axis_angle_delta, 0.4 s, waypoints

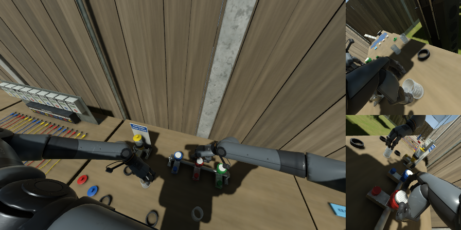R 479 -37 110, 1 3 -100, 0 100 3, 18, tips 17 22 108, 26 69 109, 6 44 66, -13 42 59. L 296 242 96, 0 0 -100, 17 98 0, 57, tips 17 -10 124, 27 -83 125, 6 -84 125, -16 -84 121. Base. Camera 129 24 776, 70 21 -68, 29 -96 0

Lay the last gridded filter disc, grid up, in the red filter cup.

right position: 0.0 0.0 -0.9; gripper: 0.4; thumb: 0.1 0.2 -0.1; index: 0.0 -0.5 -0.2; middle: 0.0 0.0 0.0; ring: 0.0 0.0 0.0
left position: 0.0 0.0 0.0; gripper: 5.7; thumb: 0.0 0.0 0.0; index: 0.0 0.0 0.0; middle: 0.0 0.0 0.0; ring: 0.0 0.0 0.0
base: 0.0 0.0 0.0
